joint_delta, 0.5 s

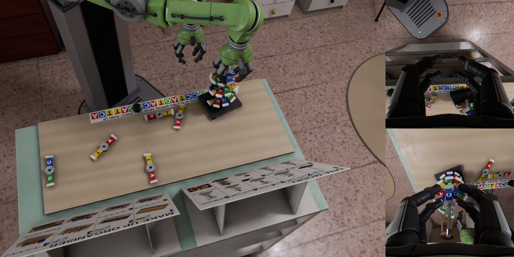R joints -26 25 45 33 136 129 -74, 566 58 229, -2 5 -100, -58 -81 -3, 32, tips 18 -24 147, 18 24 147, -18 24 147, -18 -24 147. L joints -17 -42 49 88 143 114 35, 333 120 78, 4 -3 -100, 56 83 0, 32, tips 18 24 147, 18 -24 147, -18 -24 146, -18 24 146. Torso joints 836. Base. Camera 907 -552 1063, -30 40 -87, 73 69 6

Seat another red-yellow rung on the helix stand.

R603443526527493506483499i500500500m500499500r500500500 L435567504429503505393499t500499499i500500500m500500500r500499500 B500500500
